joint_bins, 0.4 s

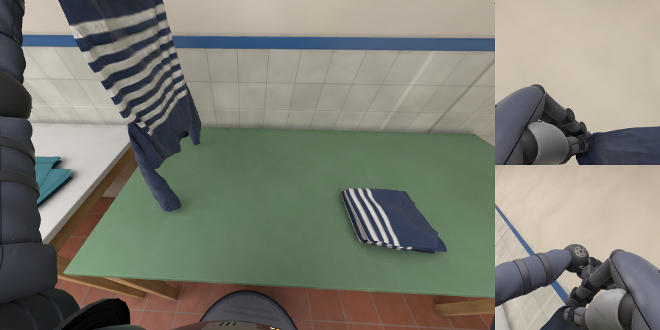R joints 136 -5 -84 67 -84 32 -144, 441 303 582, 33 61 -72, 34 63 70, 0, tips 15 39 125, 20 54 127, 7 52 127, -13 47 122, -27 49 109. L joints 113 38 -58 35 119 -59 -42, 714 328 583, 63 -50 -59, -46 37 -81, 0, tips 14 -45 125, 22 -51 126, 4 -53 127, -12 -47 122, -27 -49 109. Torso joints 608. Head 7 46. Camera 131 10 521, 69 8 -72, 12 -99 0

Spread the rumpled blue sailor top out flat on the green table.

128 128 128 128 128 128 128 0 128 128 128 128 128 128 128 128 128 128 128 128 128 128 128 128 128 128 128 128 128 128 1 128 128 128 128 128 128 128 128 128 128 128 128 128 128 128 128 128 128
